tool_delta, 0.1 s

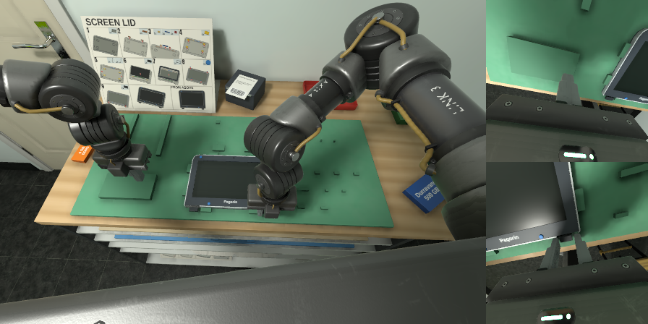R 66 593 215, 0 100 0, 100 0 -4, 29. L -283 544 298, 0 100 0, 100 0 -4, 0. Base. Head -7 58. Camera 629, 0 85 53, 100 0 0

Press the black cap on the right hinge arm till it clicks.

R500500494 L500500500500500500501 B500500500 E501500
